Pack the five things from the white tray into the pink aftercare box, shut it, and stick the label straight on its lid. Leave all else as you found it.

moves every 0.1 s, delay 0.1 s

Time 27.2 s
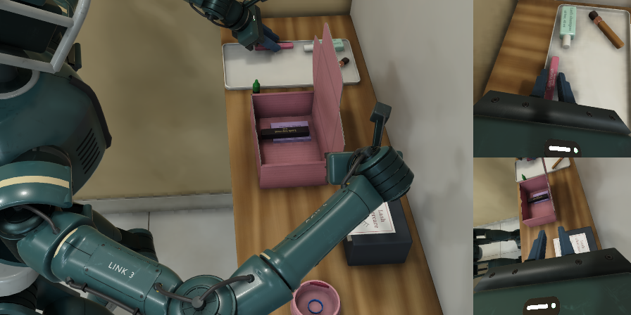C549 R547696421495571570600500507024e491675338 L523747561567572520508521402021e416684565

L499499500500500500497
hold
L500500500500500500497
hold
L500500500500500500497
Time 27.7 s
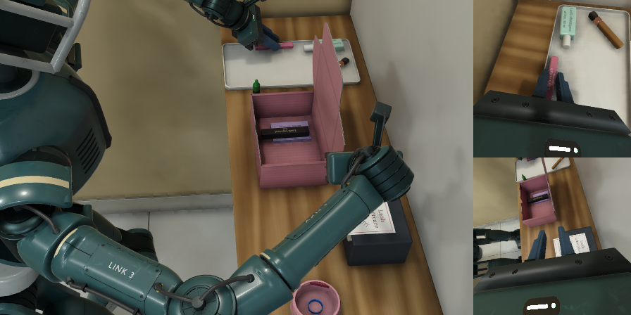C549 R547696421495571570600500507024e491675338 L522746561567572520508521402016e416684565

hold
hold
hold
L500489500
L500478498
L499470488499500501500
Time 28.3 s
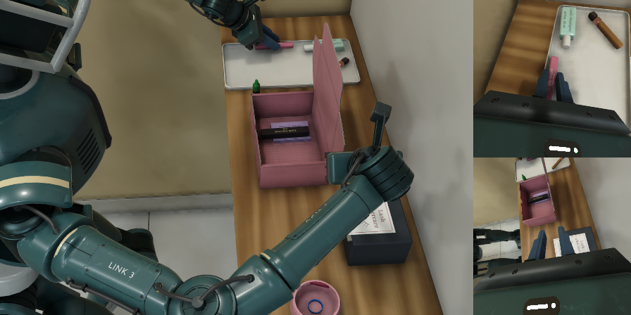C549 R547696421495571570600500507024e491675338 L522745561567572520508521402016e415683565

L499467478498500502500
L499467468498500502500e506487498
L499469462498500503500
L498472458497500504500
L499475456497499504500
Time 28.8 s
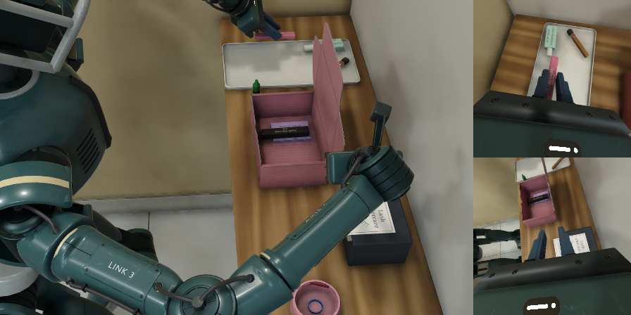C549 R547696421495571570600500507024e491675338 L522728548564574519507518402016e417678565

L500480454497499504500
L501486453496500504500
L501493452496500504500e528487487
L501500451496500504500e529487485
L502505452497500504500
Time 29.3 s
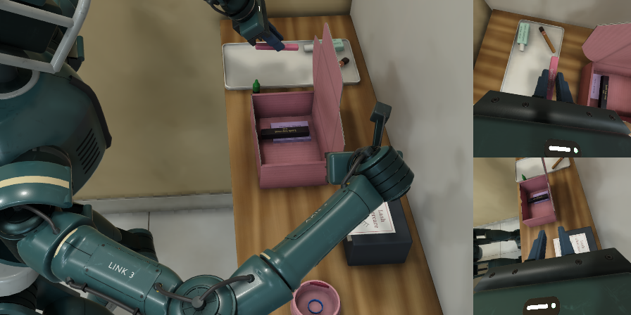C549 R547696421495571570600500507024e491675338 L522718526559579515507513401016e429672560

L503509453497500505500
L503511454496500504500
L503512455496500504500
L503511460497500504500
L502509468498499503500
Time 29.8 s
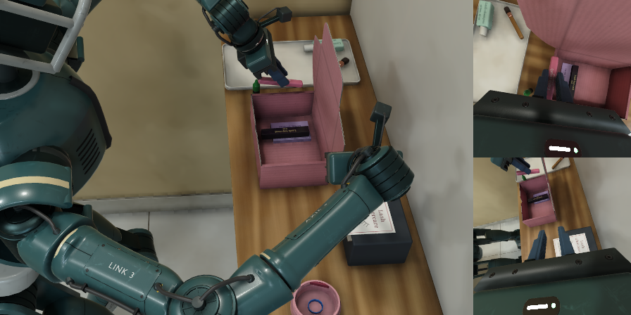C549 R547696421495571570600500507024e491675338 L523722500553584510507508401016e446670550

L501505482
L500501494499500500500
hold
L500500500
L500502500
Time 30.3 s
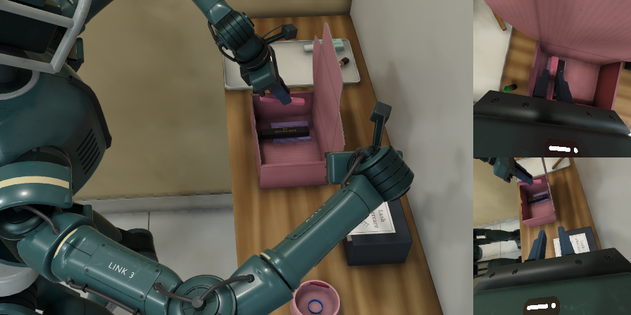C549 R547696421495571570600500507024e491675338 L524725489550586508508505400016e452670545

L502511501500500502500e502502499
L504521503500500505500e505506497
L505527503500500506500e506508496
L504528503499500505500
L502526503499500504500
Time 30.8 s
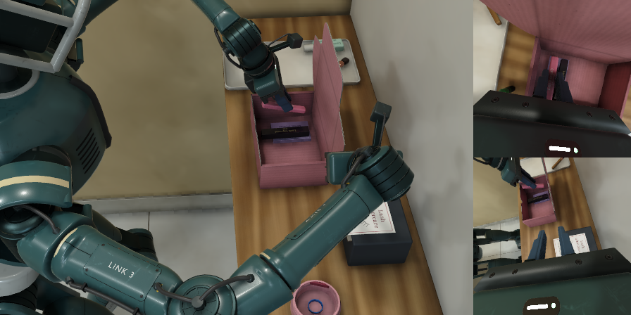C549 R547696421495571570600500507024e491675338 L525733490545589508507505400016e454672544

L500522502500500503500
L497518501
L496513500500500501508
L497507500
hold
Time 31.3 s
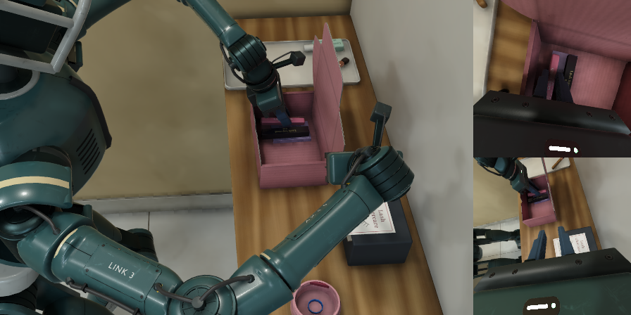C549 R547696421495571570600500507024e491675338 L525744491540591507507505400017e455677543

hold
hold
hold
L500486501500500497500
L500472501500500494500
L500463503500499493500
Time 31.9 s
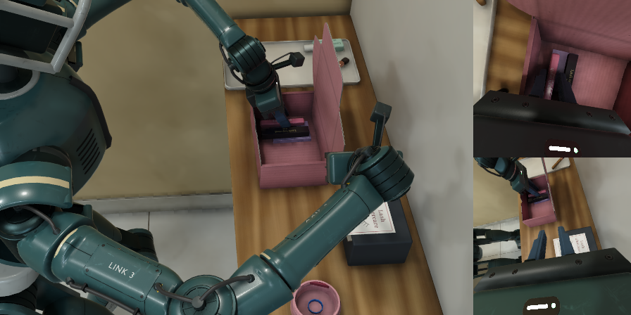C549 R547696421495571570600500507024e491675338 L525742491541591507507505400024e455677544

L501462508500497493500
L504472523498493495500e484488512
L507485539495490498503
L509495548494488500500
L509499549494486501500
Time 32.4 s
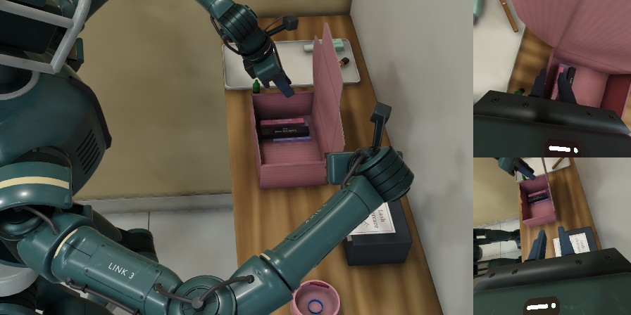C549 R547696421495571570600500507024e491675338 L526727501550586509517501401026e447671550

L509500549494486501500
L509500549493487501503
L511501549493486500500e490503507
L514502546493485501500e497501502
L521505539493485501500
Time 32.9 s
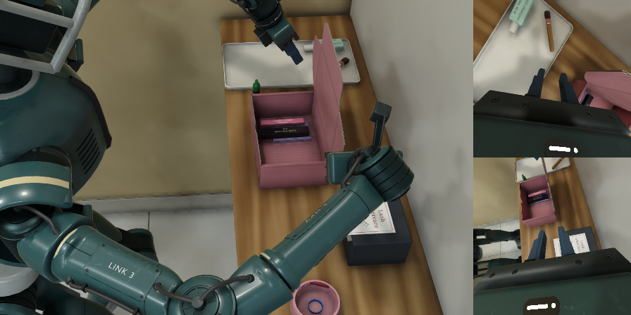C549 R547696421495571570600500507024e491675338 L531727527546588511542489410030e439674556

L528509530493486501500
L534512513494487501500
L538514498496490501500
L535513490497493500500
L527511489498494500500
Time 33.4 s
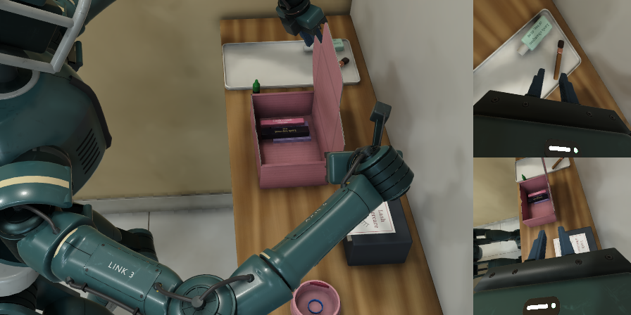C549 R547696421495571570600500507024e491675338 L545731540541590511561481423030e450678548

L515507493
L505502497500499499500
hold
hold
L505509505500501500497
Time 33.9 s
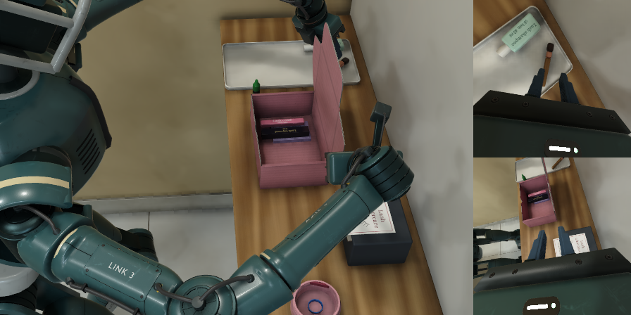C549 R547696421495571570600500507024e491675338 L554734537541591511567479428030e457680542

L510519510
L510523510500501500497
L508520507
L505517505500500500497
L503514503
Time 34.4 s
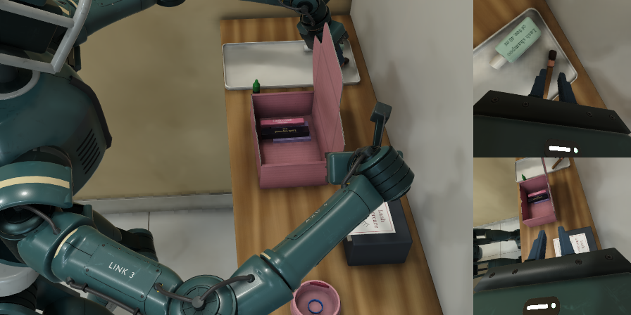C549 R547696421495571570600500507024e491675338 L558742540541591511566479427024e461685538

L501507502
L500502500
hold
L500500500500500500497
hold
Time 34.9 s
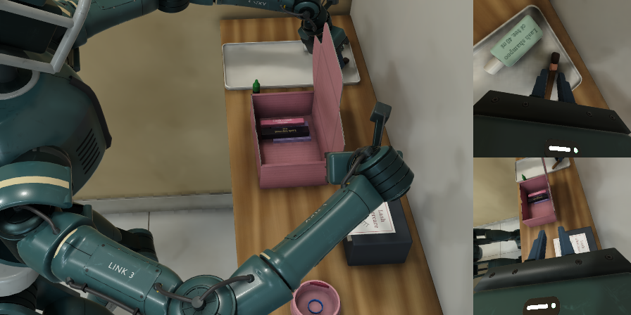C549 R547696421495571570600500507024e491675338 L559746541541591511566479428021e462687537

L500500500500500500497
hold
L500500500500500500497
hold
hold
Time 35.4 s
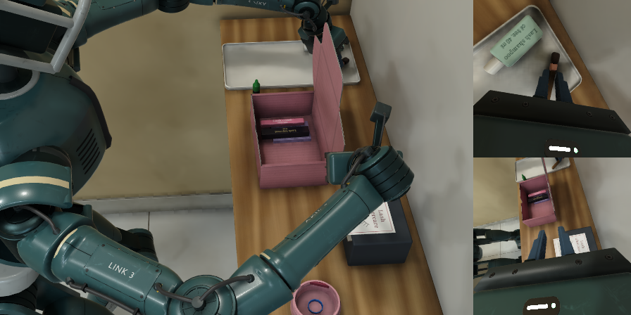C549 R547696421495571570600500507024e491675338 L559746541541591511566479428013e462687537

L500501500500500500497
hold
hold
L499489500
L496476499500501500500
L485469497501504499500
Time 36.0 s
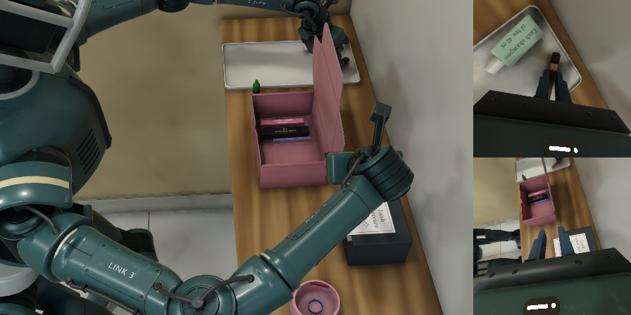C549 R547696421495571570600500507024e491675338 L559746541541591511566479427012e461686537

L470471495503507499500
L459474493504510499500
L454477491504512499500
L454480485504512499500e459487528
L457482478504512499500e467489520
